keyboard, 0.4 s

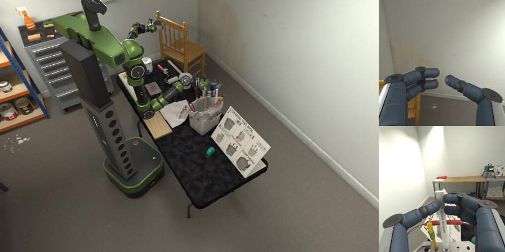R 176 1151 1254, 70 1 -72, -72 0 -70, 5, tips 0 -12 129, 12 10 131, -12 10 130. L -237 1138 2140, 81 -3 58, 58 2 -81, 9, tips 0 14 129, 12 -12 130, -12 -12 131. Base. Camera 1565, 0 77 64, 100 1 0

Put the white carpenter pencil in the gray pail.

R> f39 x5 L> x1
